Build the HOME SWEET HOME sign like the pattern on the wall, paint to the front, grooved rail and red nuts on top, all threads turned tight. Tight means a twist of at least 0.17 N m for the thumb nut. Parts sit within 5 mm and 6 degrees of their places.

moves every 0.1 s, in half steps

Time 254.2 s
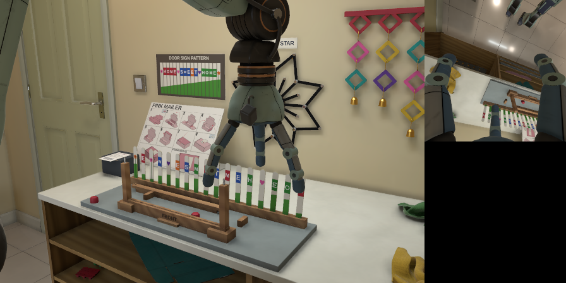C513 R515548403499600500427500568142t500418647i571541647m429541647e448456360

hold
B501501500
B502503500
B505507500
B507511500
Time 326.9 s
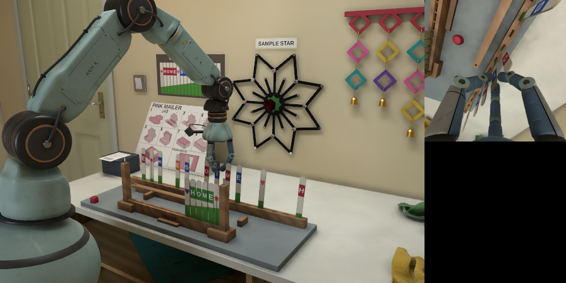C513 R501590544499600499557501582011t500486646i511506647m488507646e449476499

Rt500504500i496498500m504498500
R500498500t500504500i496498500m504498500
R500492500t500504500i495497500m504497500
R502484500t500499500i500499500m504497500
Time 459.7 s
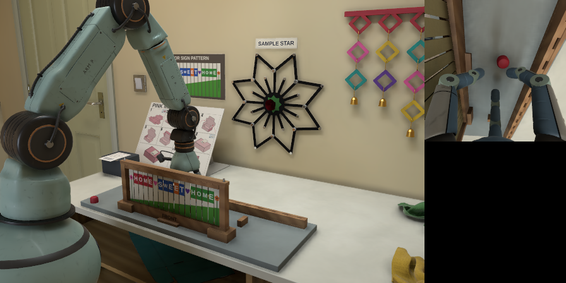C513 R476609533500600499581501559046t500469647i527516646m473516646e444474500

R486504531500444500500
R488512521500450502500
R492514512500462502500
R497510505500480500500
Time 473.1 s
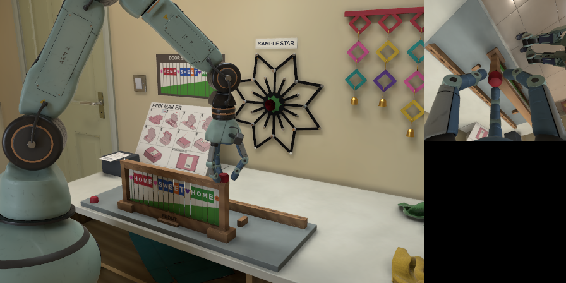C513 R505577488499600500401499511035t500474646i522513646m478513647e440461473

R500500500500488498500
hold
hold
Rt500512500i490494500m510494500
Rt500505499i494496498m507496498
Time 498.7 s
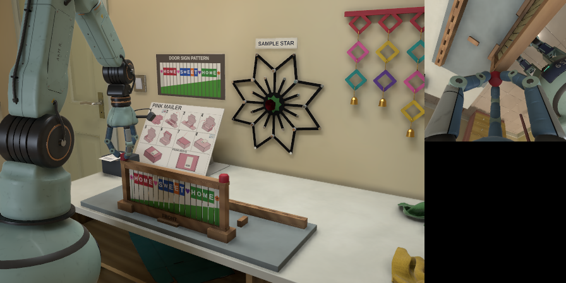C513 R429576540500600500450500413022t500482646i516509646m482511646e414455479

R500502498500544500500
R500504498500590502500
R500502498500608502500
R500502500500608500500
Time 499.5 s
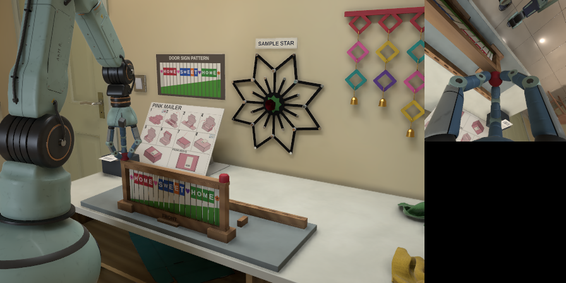C513 R429577540500600500407500538022t500482646i516509646m482511646e414455479

R500502500500610502500
R500502502500612502500
R500502502500610500500
R500502500500608500500i492497497m506495498
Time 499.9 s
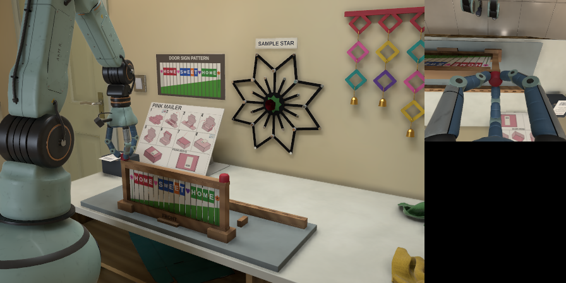C513 R429577540500600500464500593022t500482646i516509646m483511646e414455479

R502502500500610500500
R502502500500610500500
R502502500500610502500
R502502500500610502500
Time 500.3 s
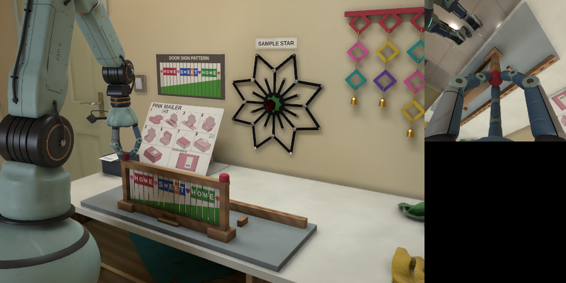C513 R429577540500600500544500590022t500482646i517509647m483511647e414455479

R502504498500610500500
R502504498500610500500
R502502498500610500500
R502502500500610500500i491498496
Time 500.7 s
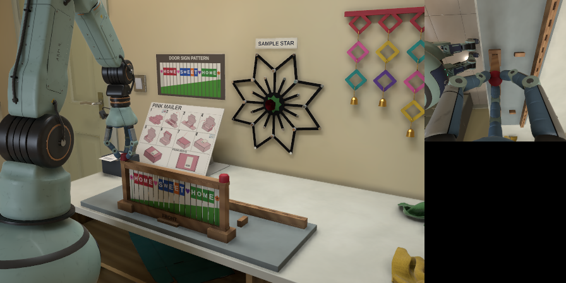C513 R428577540500600500596500530022t500481647i517508647m483510647e414455479

R502502500500610502500
R502502500500608502500
R502502498498610500500
R502504498498610500500
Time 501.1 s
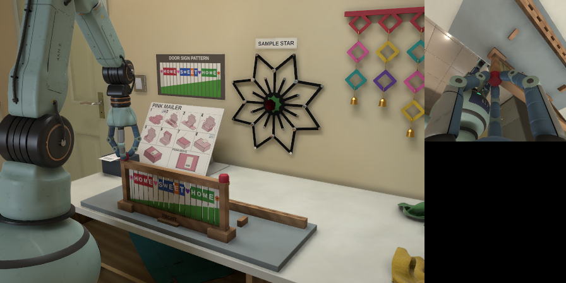C513 R429577540500600499587500451022t500481647i516509646m483510647e414455479

R502504498500610500500
R502502498500608500500
R502502500500608500500
R502502500500602500500
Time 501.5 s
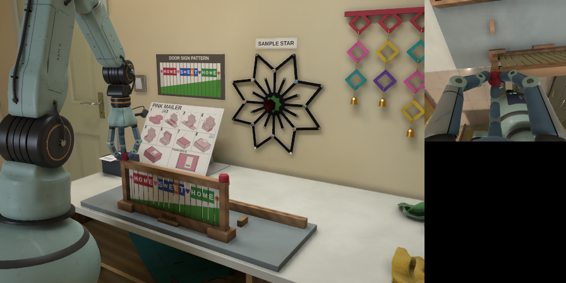C513 R429577540500600500525500403022t500481647i516509646m482510647e414455479

R500502500500564500500
R500502498500524500500
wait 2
Rt500505498i495498498m505498498
Rt500502499i498499499m502499499
Rt500499500i501501500m499500500
Rt500496500i503502500m497501500
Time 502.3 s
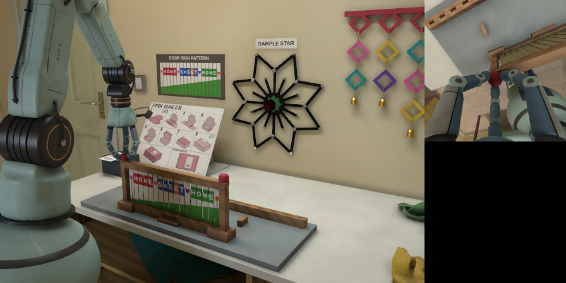C513 R429577540500600500505500400024t500481647i517509646m481510647e414455479

Rt500495500i504503500m496502500
Rt500494500i505503500m496503500
Rt500496500m498502500
Rt500498500
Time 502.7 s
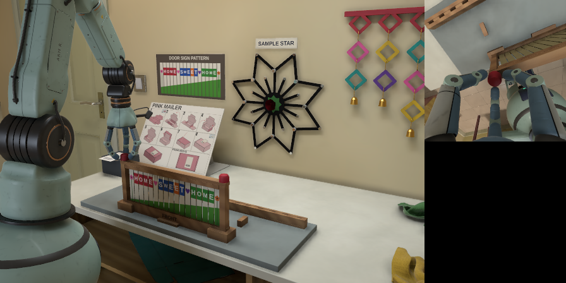C513 R429577540500600500506500400034t500475647i521512646m477513647e414455479

R500500500500492500500
R500500500500456500500
R500500500500414500500
R500502502500396500500
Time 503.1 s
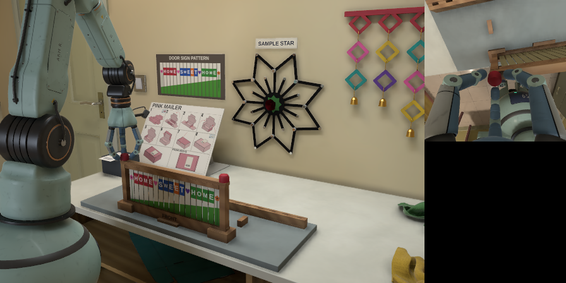C513 R429577540500600500528500404035t500474647i522513646m477513647e414455479

R500502502500394500500
R500500500500392500500
R500500498500392500500
R500500500502392500500
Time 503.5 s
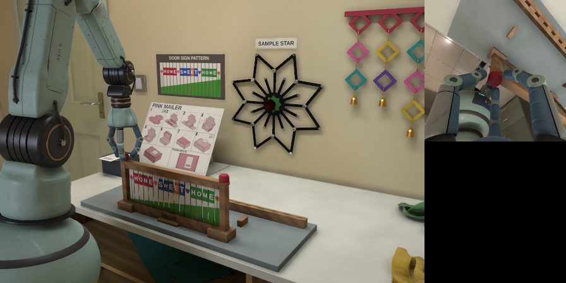C513 R429577540500600499593500463035t500474647i522513646m478513647e414455479

R500500500502390500500
R500500500500390498500
R500502500500392498500
R500502500500392500500
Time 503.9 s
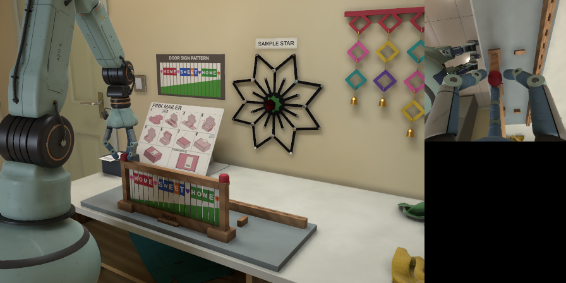C513 R429577540500600500591500541035t500474647i522513646m478513647e414455479

R500500500500392500500
R500500500500392500500
R500500500500390500500
R500502500500390498500
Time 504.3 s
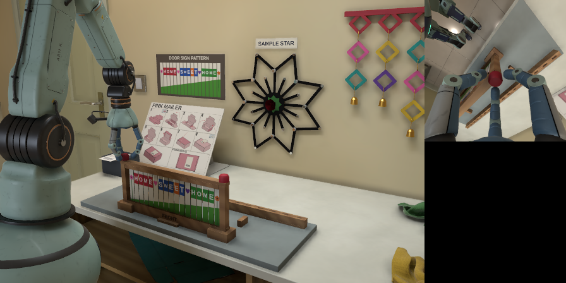C513 R429577540499600500533500595035t500474647i522513646m478513647e414455479

R500500500500392498500
R500500500500392500500
R500500500500392500500
R500502500500392498500
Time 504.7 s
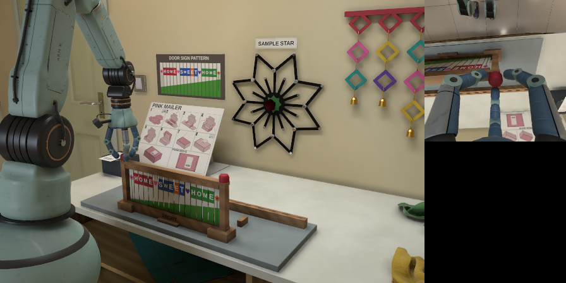C513 R429578540500600500454500589035t500474647i522513646m478513647e414455479

R500502500500390498500
R500500500500390500500
R500500500500390500500
R500500500500392500500
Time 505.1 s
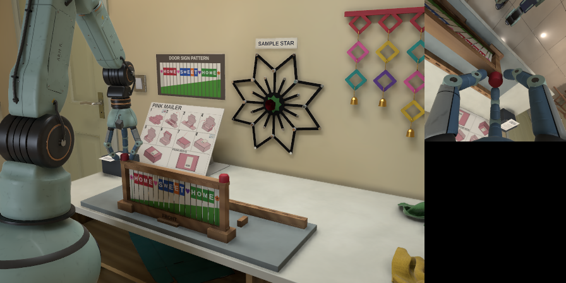C513 R429578540500600500404500528035t500474647i522513646m478513647e414455479

R500500500500392498500
R500500500500392498500
R500502500500392500500
R500502500500392500500
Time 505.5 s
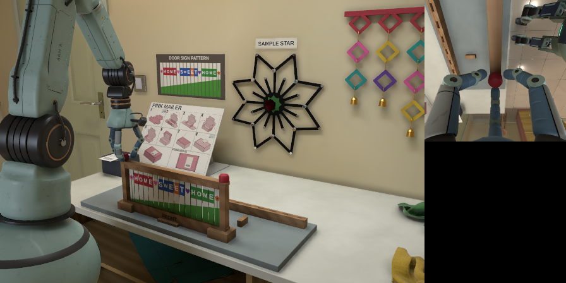C513 R429578540500600500414500450035t500474647i522513646m478513647e414455480

R500500500500398500500
R500500500500430500500
R500500500500466500500
hold
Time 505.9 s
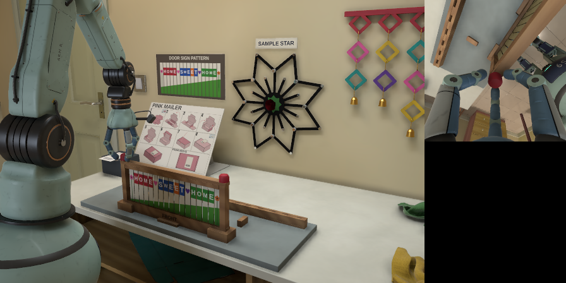C513 R429578540500600499451499413035t500474647i522513646m478513647e414455480

R500500500500498500500
hold
hold
R500498500t500512500i491494501m510494500
hold
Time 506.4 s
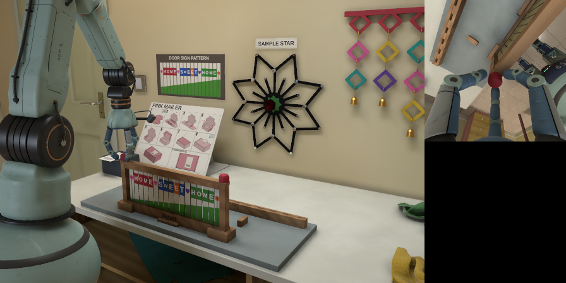C513 R429578540500600499451499413032t500476647i521512647m479512647e414455480

Rt500504499i497498499m503498499
Rt500505496i492496495m509495494
Rt500512493i485492490m517490489
R500500500500508500500t500514493i483491490m519489489
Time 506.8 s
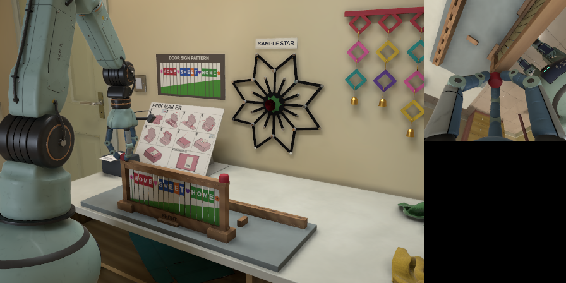C513 R429578540500600499451499413022t500481646i516509646m484510646e414455480

R500500500500544500500i484491491m517490491
R500500500500586500500
R500500500500606500500t500514493i483491491m517489490
R500500500500610500500t500516492i481490489m519487488
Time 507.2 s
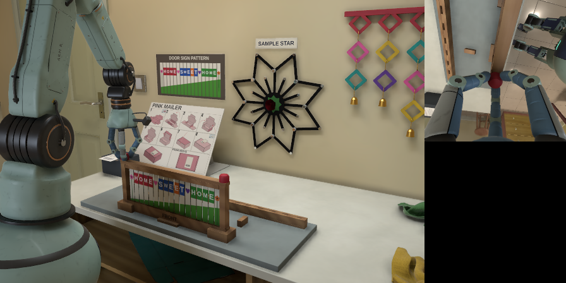C513 R429578540500600499414499449020t500482646i516509645m485510646e414455480

R500500500500610500500t500518491i479489487m521485486
R500500500500610500500i478488486m522485485
R500498500500610500500t500518490
R500498500500610500500
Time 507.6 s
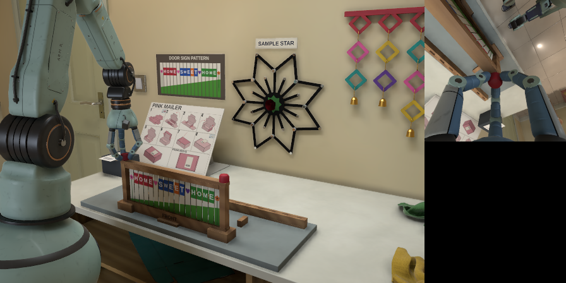C513 R429578540500600500404500528020t500482646i516508645m485510645e414455480

R500498500500610500500
R500500500500610500500
R500500500500610500500i478488487m521484486
R500500500500610502500
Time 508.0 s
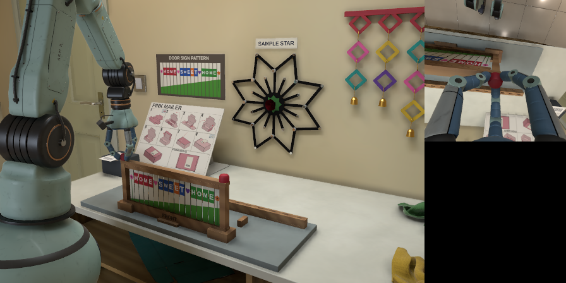C513 R429578540500600500455500589020t500482645i516509645m485510645e414455480

R500498500500610502500
R500498500500610500500
R500498500500610500500
R500500500500610500500
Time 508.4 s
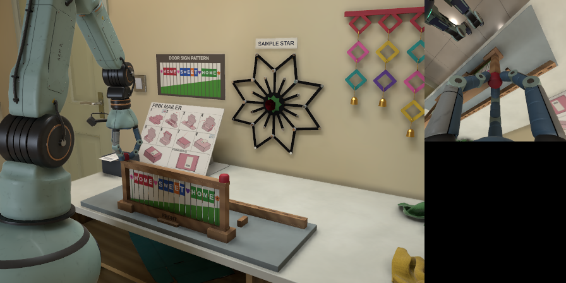C513 R429578540500600500534500594020t500482645i515509645m484509645e414455480

R500500500500608500500
R500498500500610502500
R500498500500610502500
R500498500500610500500
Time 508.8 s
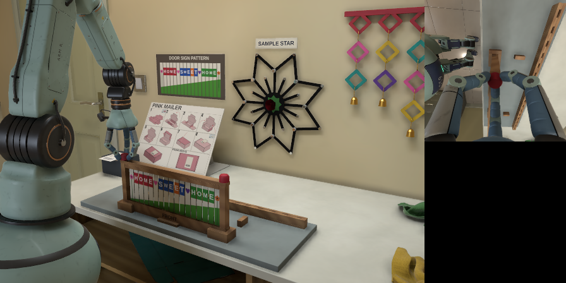C513 R429578540500600500592500540020t500482645i515509645m484509645e414455480

R500500500500610500500
R500500500500610502500
R500500500500612502500
R500498500500610500500
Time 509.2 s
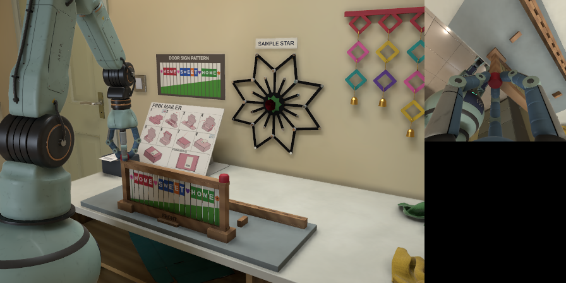C513 R429578540500600500592500460020t500482645i515509645m484509645e414455480

R500498500500610500500t500519490i479488487m521483486
R500498500500610500500
R500500500500610500500
R498500500500602500500
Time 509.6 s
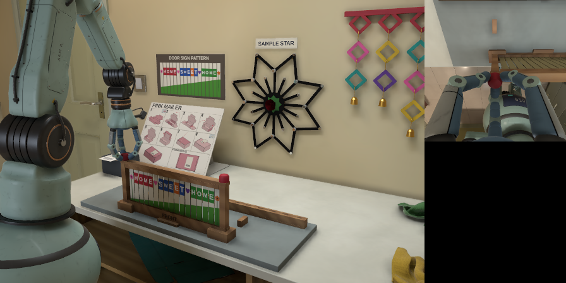C513 R429578540500600499533499406020t500482646i515509645m484509646e414455480

R498498500500564500500
R500498500
R500498500502504500500t500516492i483488490m518485488
Rt500513494i487491493m514488491
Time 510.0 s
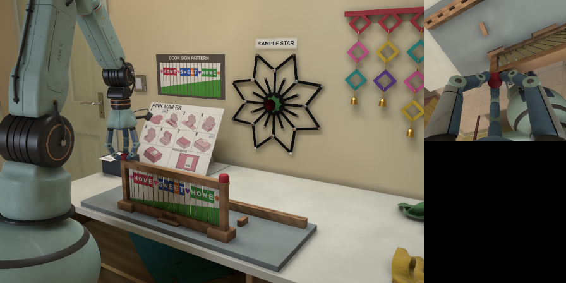C513 R429578540500600499505499400020t500482646i515509645m484509646e414455480

hold
Rt500510495i490493495m511491494
Rt500504498i496497498m504497498
Rt500499500i501500500m499501500
Rt500498500i502502500m497502500
Rt500497500i503502500m497502500
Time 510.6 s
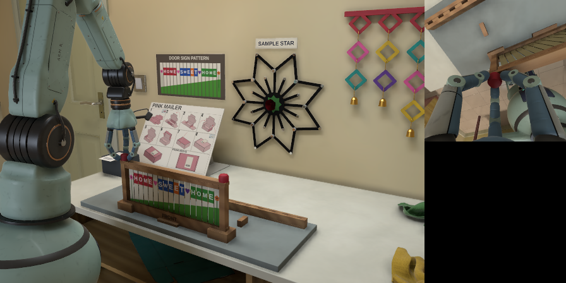C513 R429578540500600500505500400025t500479646i517510646m482510646e414455480

hold
hold
Rt500498500i502501500m499501500
R500500500500492500500t500498500i502501500m498501500
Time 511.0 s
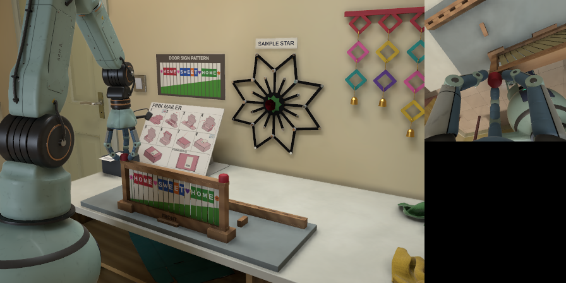C513 R429578540500600500506500400030t500476646i520511646m480511646e414455480

R500500500500454500500t500498500i502501500
R500500500500416500500i502501501m499501501
R500500500500396500500
R500500500500392500500
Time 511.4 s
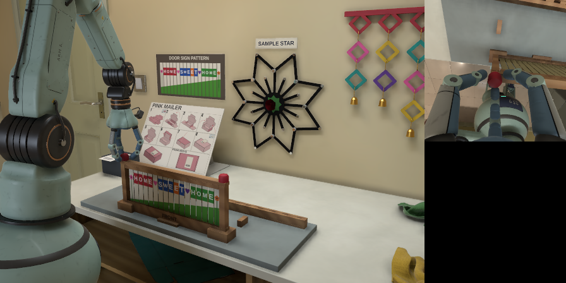C513 R429578540500600500563500422034t500475646i522513647m478512647e414455480

R500500500500390500500
R500500500500390498500
R502500500500392498500
R500500500500392500500
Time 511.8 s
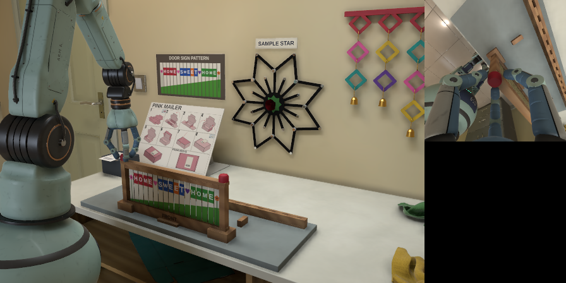C513 R429578540500600500598500482034t500475646i522513647m478512647e414455480

R500500500500390500500
R500500500500390500500
R500500500500392500500
R500500500500392500500
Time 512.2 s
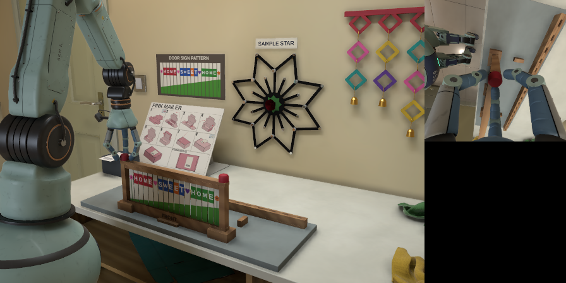C513 R429578540500600500574500567034t500475646i522513647m478512647e414455480

R500500500500392498500
R500500500500392498500
R500500500500390500500
R500500500500392500500
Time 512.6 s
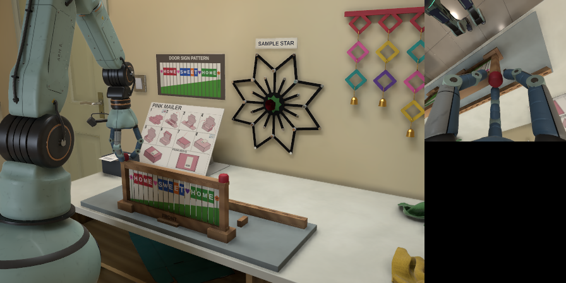C513 R429578540500600500502500600034t500475646i522513647m478512647e414455480

R500498500500392500500
R500498500500392500500
R500500500500392498500
R500500500500392498500
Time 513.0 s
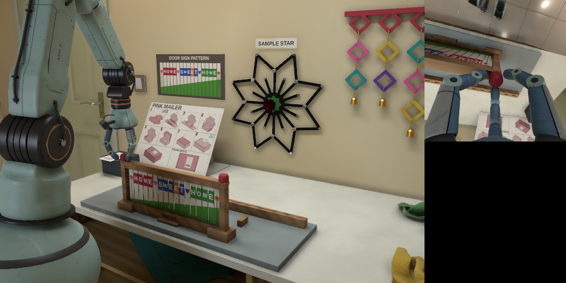C513 R429578540500600500429500571034t500475646i522513647m478512647e414455480

R500500500500390500500
R500500500500392500500
R500500500500390500500
R500500500500390498500
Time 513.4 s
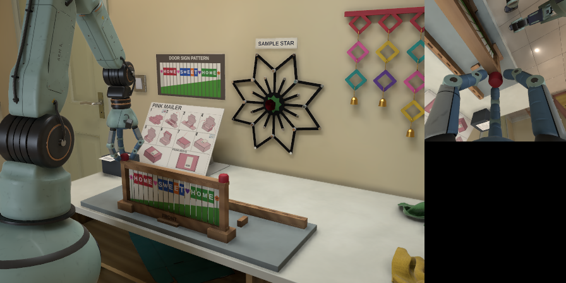C513 R429578540499600500400499497034t500475646i522513647m478512647e414455480

R500500500500392498500
R500500500500392500500
R500500500500392500500
R500500500500398500500
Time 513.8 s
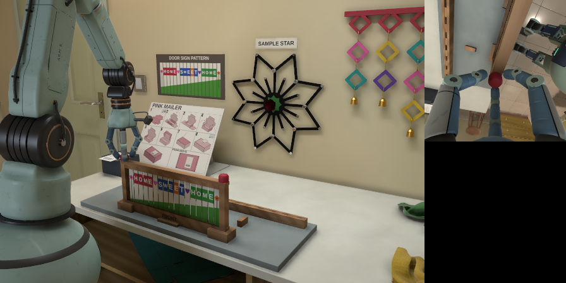C513 R429578540500600499433499426034t500475646i522513647m478512647e414455480

R500500500500432500500
R500500500500466500500
hold
hold
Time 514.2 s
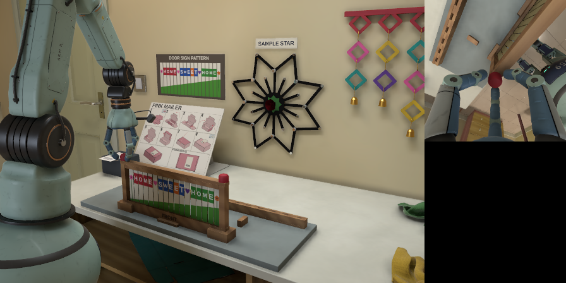C513 R429578540500600499452499412034t500475646i522513647m478512647e414455480

R500500500500500500500
hold
Rt500505501i495497500m506497500
Rt500503500i497498499m503498499
Rt500508497i489494495m512494495
Rt500506500i496497500m501499500
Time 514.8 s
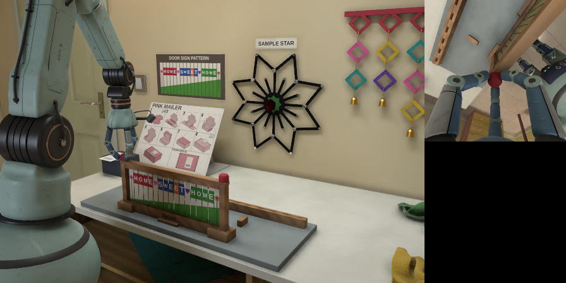C513 R429578540500600499452499412023t500480646i516510645m482510646e414455480

Rt500501500i498499501m500501500
R500498500t500505498i494497497m508496496
Rt500511494i485491491m518490490
Rt500512493i485491490m519489489
Rt500512494m517490490
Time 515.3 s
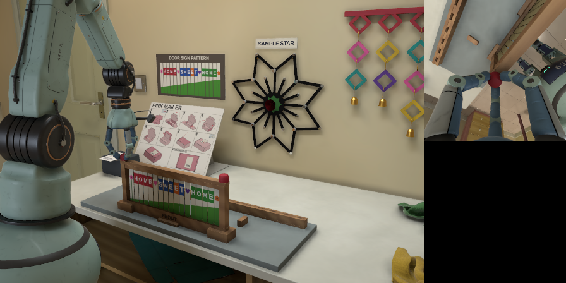C513 R429578540500600499452499412021t500481645i515509645m483510646e414455480

Ri485492492m516490491
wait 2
R500500500500508500500
R500500500500546500500
R500500500500586500500
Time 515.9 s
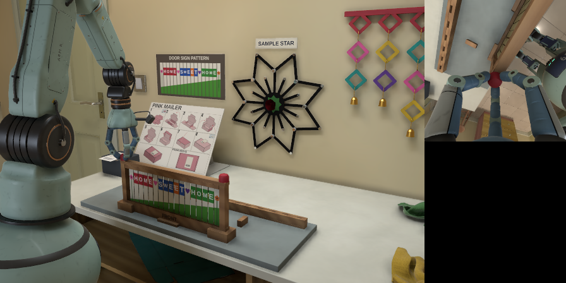C513 R429578540500600499433499426021t500481645i516509645m483510646e414455480

R500500500500604500500t500512494i484492491m517489490
R500500500500608500500t500514493i482490489m520488488
R500500500500610500500t500516492i480489488m522486487
R500500500500610500500t500517491i479489486m523486485
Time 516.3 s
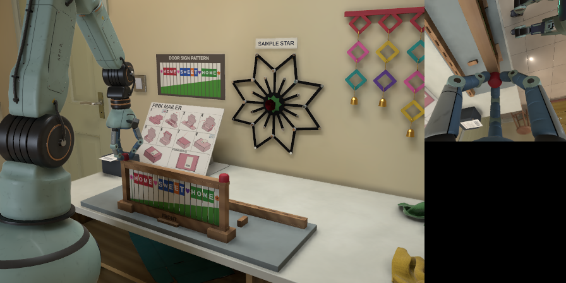C513 R429578540500600499400500497021t500481645i515509645m484510646e414455480

R500500500500612500500i479489487
R500500500500610502500
R500500500500610502500
R500500500500610500500
